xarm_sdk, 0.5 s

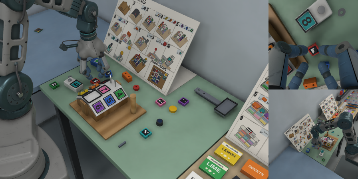R 474 222 57, 0 -4 -100, 95 31 -1, 39, tips 0 -29 157, 30 0 158, 0 29 158, -30 0 157. Base. Camera 16 -527 747, 49 55 -67, 74 -67 -1
arm.set_servo_cartesian([474.3, 221.5, 57.2, -179.2, 1.9, 107.9])
arm.set_gripper_position(209)
arm.move_thumb(0.0, -29.1, 157.1)
arm.move_index(29.6, 0.0, 157.5)
arm.move_middle(0.0, 29.3, 157.6)
arm.move_ring(-29.8, 0.0, 157.4)
base.move(0.0, 0.0, 0.0)

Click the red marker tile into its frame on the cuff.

arm.set_servo_cartesian([474.3, 223.7, 45.0, -180.0, 0.3, 108.4])
arm.move_index(29.0, 0.0, 157.5)
arm.move_middle(0.0, 29.4, 157.5)
